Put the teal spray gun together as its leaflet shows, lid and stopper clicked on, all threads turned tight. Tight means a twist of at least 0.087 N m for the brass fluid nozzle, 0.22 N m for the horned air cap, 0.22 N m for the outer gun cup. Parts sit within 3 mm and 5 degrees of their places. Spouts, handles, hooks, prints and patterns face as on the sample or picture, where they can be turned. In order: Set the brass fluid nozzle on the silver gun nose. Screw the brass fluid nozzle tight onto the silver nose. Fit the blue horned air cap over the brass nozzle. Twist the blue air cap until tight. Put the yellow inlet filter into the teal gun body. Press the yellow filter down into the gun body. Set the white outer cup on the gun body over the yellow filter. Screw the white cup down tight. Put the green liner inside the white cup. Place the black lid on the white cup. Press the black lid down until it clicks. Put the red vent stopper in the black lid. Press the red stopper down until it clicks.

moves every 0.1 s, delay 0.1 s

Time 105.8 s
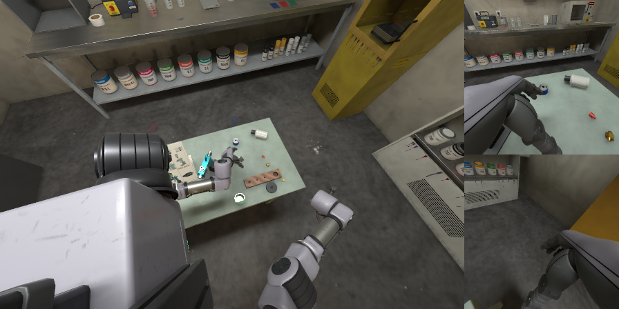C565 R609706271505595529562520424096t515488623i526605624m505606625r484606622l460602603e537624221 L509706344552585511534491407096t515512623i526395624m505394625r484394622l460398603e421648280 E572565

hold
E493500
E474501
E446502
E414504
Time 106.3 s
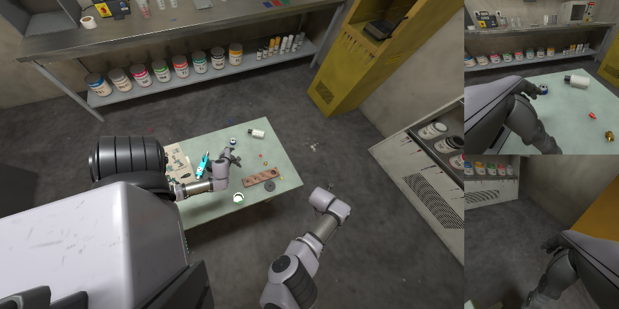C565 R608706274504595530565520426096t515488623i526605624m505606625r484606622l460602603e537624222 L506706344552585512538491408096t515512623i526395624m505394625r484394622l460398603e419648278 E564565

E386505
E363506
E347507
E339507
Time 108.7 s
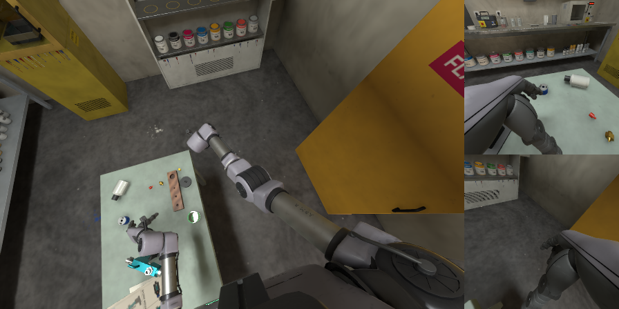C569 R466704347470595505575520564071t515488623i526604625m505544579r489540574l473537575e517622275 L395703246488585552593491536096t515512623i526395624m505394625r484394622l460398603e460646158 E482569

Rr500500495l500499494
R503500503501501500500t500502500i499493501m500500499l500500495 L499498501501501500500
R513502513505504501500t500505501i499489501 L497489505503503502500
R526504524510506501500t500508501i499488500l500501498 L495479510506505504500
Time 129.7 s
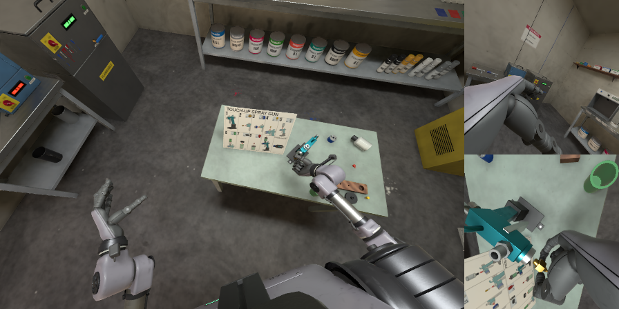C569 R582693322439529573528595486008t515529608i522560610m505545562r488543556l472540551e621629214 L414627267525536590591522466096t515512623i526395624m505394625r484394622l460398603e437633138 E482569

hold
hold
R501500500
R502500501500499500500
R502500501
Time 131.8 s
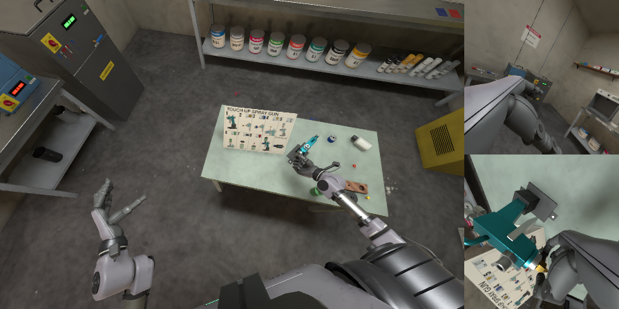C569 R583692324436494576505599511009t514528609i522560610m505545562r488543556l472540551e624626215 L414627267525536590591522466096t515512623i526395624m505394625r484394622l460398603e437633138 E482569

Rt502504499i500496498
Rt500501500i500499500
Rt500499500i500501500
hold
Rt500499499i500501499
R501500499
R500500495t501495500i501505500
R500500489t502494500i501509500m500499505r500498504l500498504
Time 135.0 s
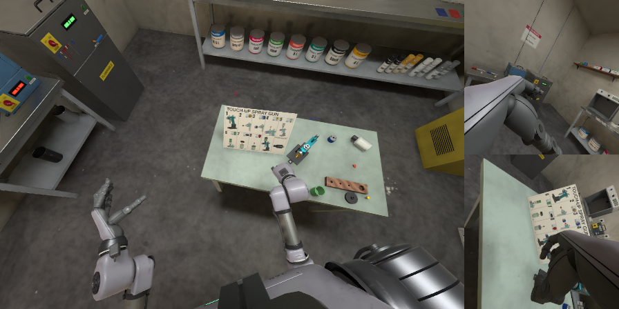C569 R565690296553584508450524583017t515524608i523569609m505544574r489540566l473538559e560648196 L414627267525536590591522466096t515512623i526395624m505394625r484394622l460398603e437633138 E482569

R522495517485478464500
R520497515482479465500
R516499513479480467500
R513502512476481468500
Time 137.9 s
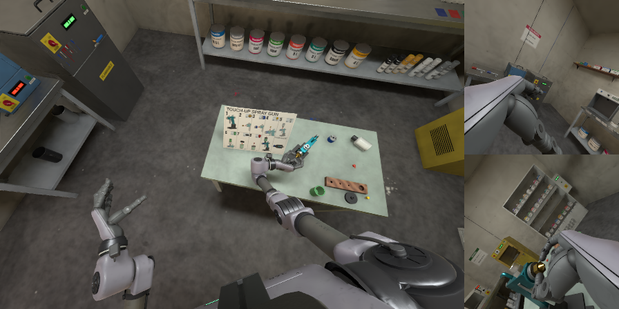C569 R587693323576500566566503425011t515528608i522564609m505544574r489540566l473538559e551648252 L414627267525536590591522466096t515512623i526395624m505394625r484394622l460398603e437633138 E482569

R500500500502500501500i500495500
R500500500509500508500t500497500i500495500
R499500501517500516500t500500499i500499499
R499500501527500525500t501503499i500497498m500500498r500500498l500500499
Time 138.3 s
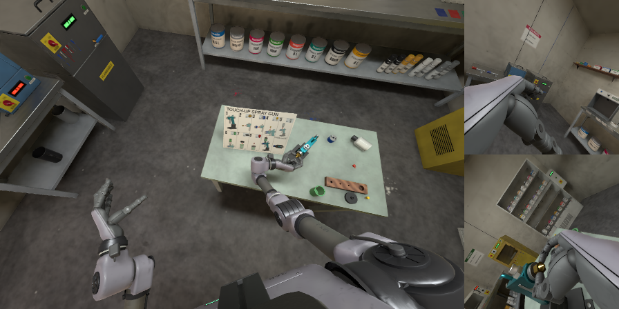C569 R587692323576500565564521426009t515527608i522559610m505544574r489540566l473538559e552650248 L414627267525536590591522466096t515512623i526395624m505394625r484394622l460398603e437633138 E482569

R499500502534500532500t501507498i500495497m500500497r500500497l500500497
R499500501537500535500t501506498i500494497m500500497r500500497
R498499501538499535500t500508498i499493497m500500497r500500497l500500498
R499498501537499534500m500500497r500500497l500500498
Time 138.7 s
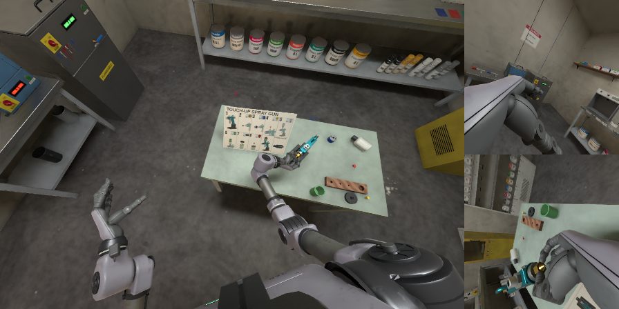C569 R587693324575502566536582456007t516530608i522559609m505544570r489540563l473538556e556653232 L414627267525536590591522466096t515512623i526395624m505394625r484394622l460398603e437633138 E482569

R499498500537500535500m500500497r500500497l500500498
R500498500538500536500i499492496m500500497r500500497l500500498
R500498500538500535500t502507497m500500497r500501497l500501498
R501498500536500532500
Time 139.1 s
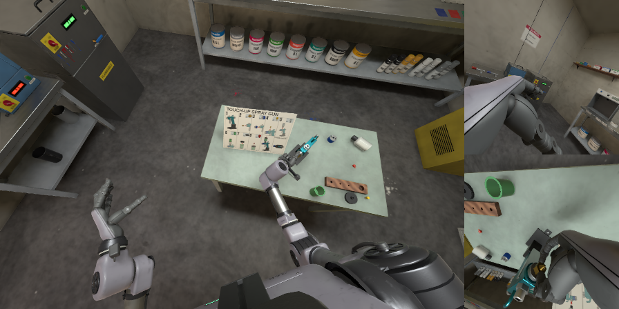C569 R586692324573504568479596517006t514530608i522559610m505544566r488541558l473538554e566653215 L414627267525536590591522466096t515512623i526395624m505394625r484394622l460398603e437633138 E482569

R501497500534499530500m500500497r500501498l500501498
R501498500529499526500
R502498500523499521500
R502498499520499518500m500501499r500501499l500501499
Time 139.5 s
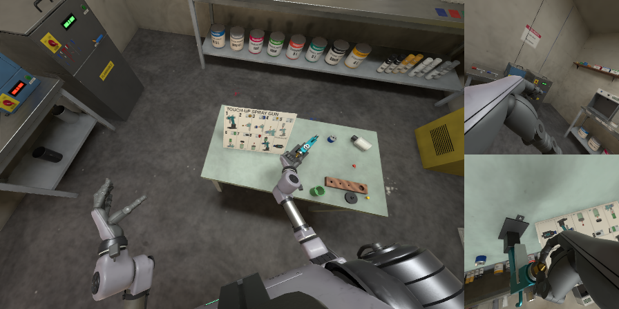C569 R586691324572504569447568551006t515531608i522560610m505544564r488542557l473539552e580649206 L414627267525536590591522466096t515512623i526395624m505394625r484394622l460398603e437632138 E482569

R502499499519500516500
R502499500519500516500m500501499r500501499l500501499
R502500499520499517500
R502500499520499517500
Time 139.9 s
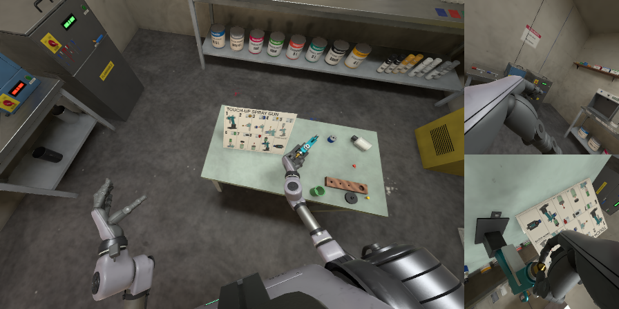C569 R586691324571502570435539565006t515531608i522560610m505545563r488543556l472540551e592646206 L414627267525536590591522466096t515512623i526395624m505394625r484394622l460398603e437633138 E482569

R502500499520500517500
R503500499523500520500
R502500499527500524500
R502500499531500528500
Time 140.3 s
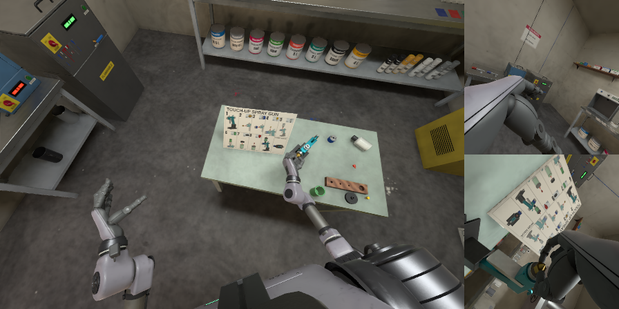C569 R587691323571501570430493571006t515531608i522560610m505545563r488543556l472540551e595645210 L414627267525536590591522466096t515512623i526395624m505394625r484394622l460398603e437633137 E482569

R503501499535500531500
R503501498537500533500
R502501498538500534500
R502502498537500533500
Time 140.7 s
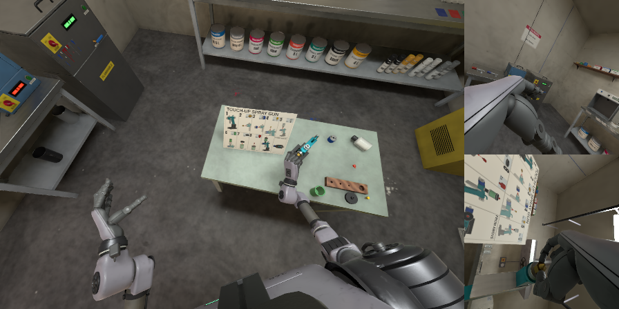C569 R587691323571498571456421542006t515531608i522560610m505545563r488543556l472540551e584650224 L414627267525536590591522466096t515512623i526395624m505394625r484394622l460398603e437633138 E482569

R501502498529501526500
R501501498520501518500
R501501499510501508500
hold
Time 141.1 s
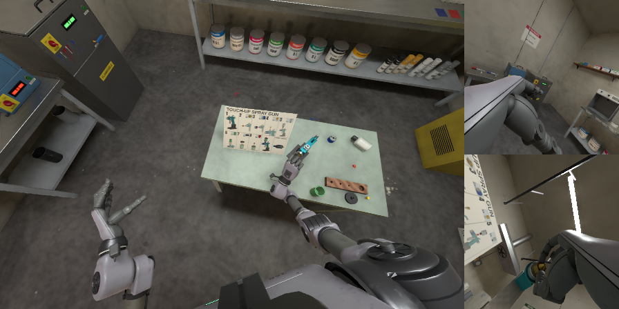C569 R588691323571497570476405520006t516531608i522560610m505545563r488543556l472540551e574651239 L414627267525536590591522466096t515512623i526395624m505394625r484394622l460398603e437633137 E482569

hold
Rt501505499
Rt501502499i500496498
R501501499500500500500t500499500i500500501
Ri500501500
Rt500499500
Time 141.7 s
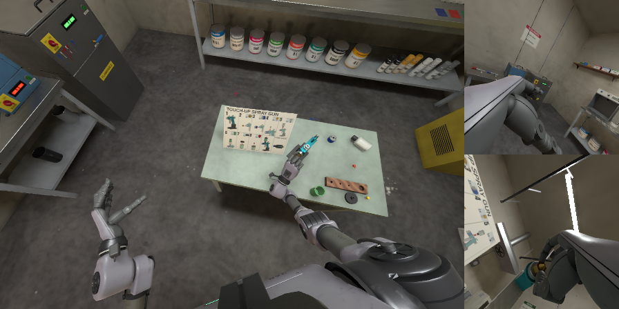C569 R588691323572497570477405520008t516530608i522561610m505545563r488543556l472540551e573651240 L414627267525536590591522466096t515512623i526395624m505394625r484394622l460398603e437633138 E482569

R500500500498500498500t500499500i500501499
R500499500491500491500t500498500i500501500
R500499500482500482500t500494500i501506500m500499502r500499502l500499501
R500499500473500474500i501507499m500499506r500499505l500499504
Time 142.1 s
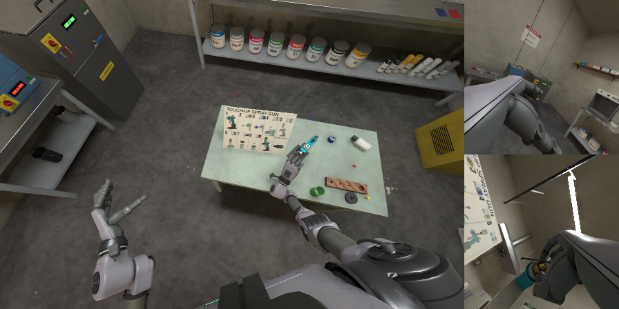C569 R588691323572497570468410529010t516529608i522563610m505545563r488543556l472540551e578651232 L414627267525536590591522466096t515512623i526395624m505394625r484394622l460398603e437633137 E482569

R500499501466500468500i501505499m500498507r500497506l500499504
R499499500462500464500m500499507r500498506l500499505
R498499500462499465500m500500505r500499505l500499504
R498498501465499467500m500501504r500500504l500499504
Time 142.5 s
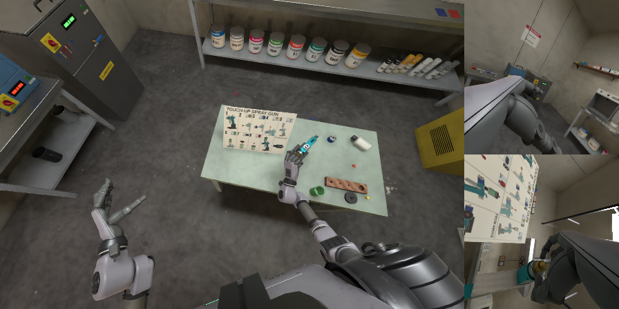C569 R587691323572500570434467568017t516524608i523569609m505543572r489540563l473538557e592647214 L414627267526536590591522466096t515512623i526395624m505394625r484394622l460398603e437632138 E482569

R498499501469499470500i500499500
R498500501472499474500
R498500501475499477500
R499500501478499479500
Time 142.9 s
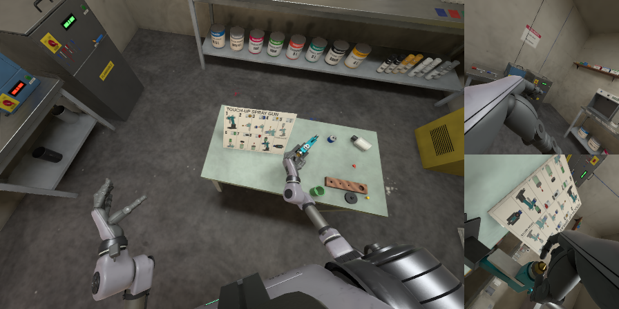C569 R587691324571501570432525569017t515524608i523568609m505544574r489540566l473538559e595645208 L414627267525536590591522466096t515512623i526395624m505394625r484394622l460398603e437633138 E482569

R499499501480500481500
R500499501480500481500
R500501500480501481500
R500501500480501481500
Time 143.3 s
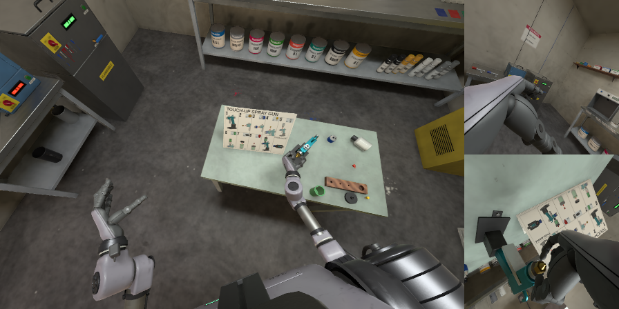C569 R587691324571502570442558557017t515524608i523568609m505544574r489540566l473538559e585648205 L414627267525536590591522466096t515512623i526395624m505394625r484394622l460398603e437633138 E482569

R499501500479501480500
R500501500475501476500
R499502500470501472500
R499503500466501468500
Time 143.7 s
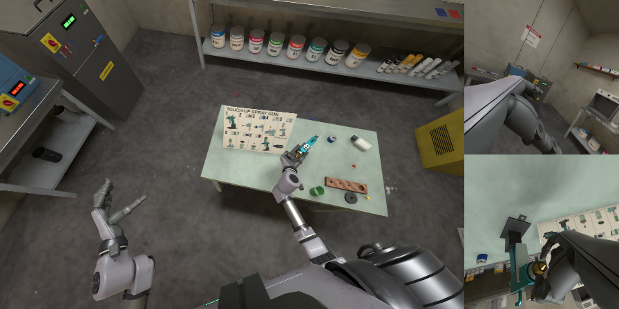C569 R586691324572503569472592526017t516524608i523568609m505544574r489540566l473538559e571652211 L414627267525536590591522466096t515512623i526395624m505394625r484394622l460398603e437633138 E482569

R500502499463501466500
R501501499461501464500
R501501499462502464500
R501500499462502463500
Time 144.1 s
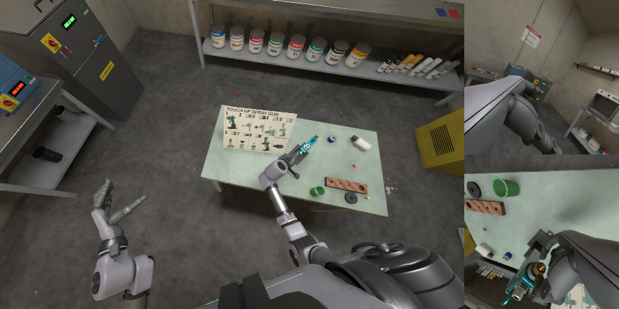C569 R587693324574503568523593471017t516524608i523568609m505544574r489540566l473538559e558653226 L414627267525536590591522466096t515512623i526395624m505394625r484394622l460398603e437633138 E482569

R500500499462501464500
R501500499462501464500
R501499499463501464500
R501499499467501468500
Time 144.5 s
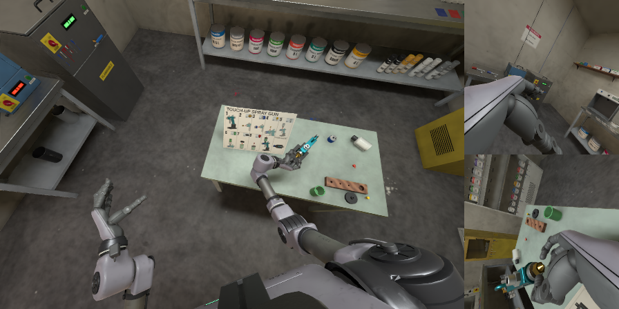C569 R587693323575501566561538430017t516524608i523568609m505544574r489540566l473538559e552651243 L414627267525536590591522466096t515512623i526395624m505394625r484394622l460398603e437633138 E482569

R501499499475501475500
R501499499484500485500
R501500500493500494500
hold
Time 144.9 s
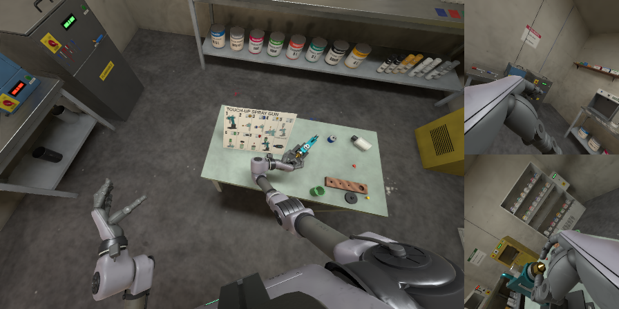C569 R587692323575499566566503425017t516524608i523568609m505544574r489540566l473538559e551648252 L414627267525536590591522466096t515512623i526395624m505394625r484394622l460398603e437633138 E482569

R500500500
hold
Rt500503500i500497500
Rt500504500i500496500
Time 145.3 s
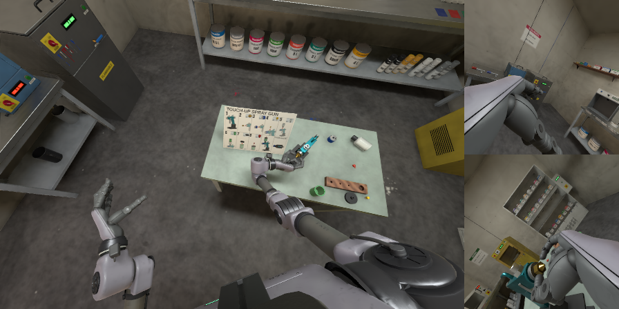C569 R587692323575499566566503425016t516524608i523568609m505544574r489540566l473538559e551648252 L414627267525536590591522466096t515512623i526395624m505394625r484394622l460398603e437633138 E482569

Ri500496500
Rt500503500i500496500
Ri500496500
Rt500502500i500496500
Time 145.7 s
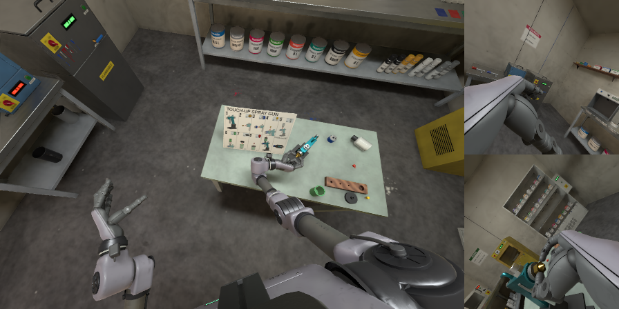C569 R587692323575499566566503425009t516529608i522562609m505544574r489540566l473538559e551648252 L414627267525536590591522466096t515512623i526395624m505394625r484394622l460398603e437633138 E482569

R500500500506500505500t500503500i500496500
R500500500514500513500t500499500i500500501
R499500501523500522500t500501499i500498499m500500499r500500499
R499500501531500529500t501505498i500496497m500500497r500500497l500500497
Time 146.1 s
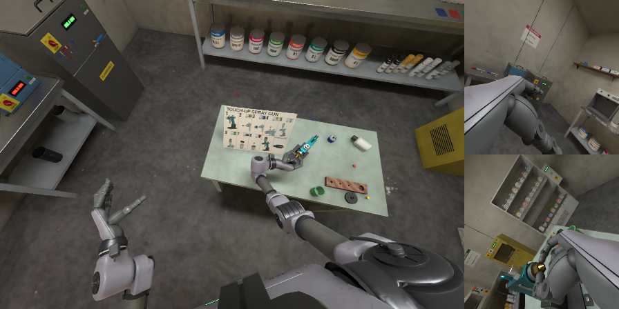C569 R587692323576500565562530428008t515529608i522560610m505544574r489540566l473538559e552650246 L414627267525536590591522466096t515512623i526395624m505394625r484394622l460398603e437633138 E482569

R499500501537500534500t501507497i499494496
R499499501538500535500t501506498m500500497r500500497
R499499500538500536500t501507498i499493497m500500497r500500497l500500498
R499498500538499535500m500500497l500500498
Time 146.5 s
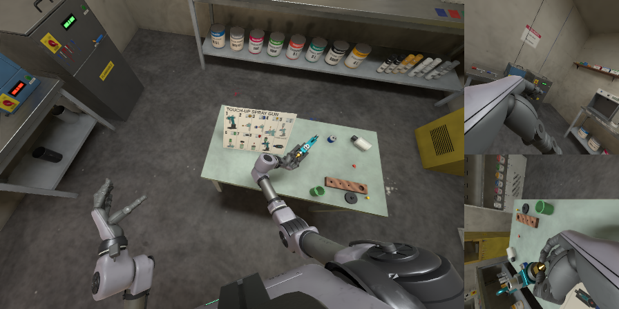C569 R587692324575503566523593470006t515530608i522560609m505544569r489540561l473538556e557653229 L414627267525536590591522466096t515512623i526395624m505394625r484394622l460398603e437633138 E482569

R500498500538499535500m500500497r500500497l500500498
R500498500538500535500m500500497l500501498
R501498500536500533500t502508497i499492496m500500497r500501497l500501498
R501498499533499530500
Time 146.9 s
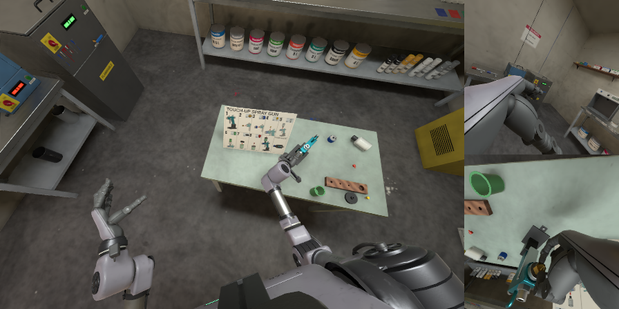C569 R586692324574504568478596518006t515531608i522560610m505544566r489540558l473538553e568652213 L414627267525536590591522466096t515512623i526395624m505394625r484394622l460398603e437633138 E482569

R502498499531499528500m500500497r500501498l500501498
R502499499525499523500
R502499500521499519500
R502499500520500517500t501506498m500501499r500502499l500501499
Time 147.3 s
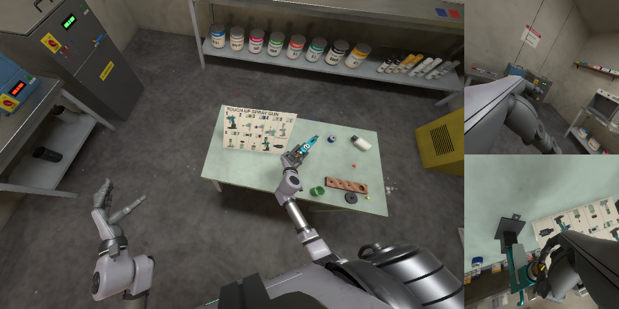C569 R586691324572503569445563555005t515532608i522561610m505544563r488541556l472539551e582649205 L414627267525536590591522466096t515512623i526395624m505394625r484394622l460398603e437633138 E482569

R502500500520500517500
R502500499519499517500
R502500499519499517500
R502500499519500517500
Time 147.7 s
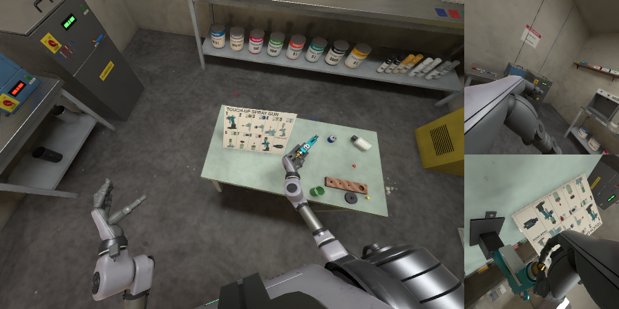C569 R587691324571502570433533567006t515532608i522561610m505545562r488543556l472540551e593645207 L414627267525536590591522466096t515512623i526395624m505394625r484394622l460398603e437633138 E482569

R502500500522500519500
R502500499526500523500
R502500499530499527500
R503501499534499530500
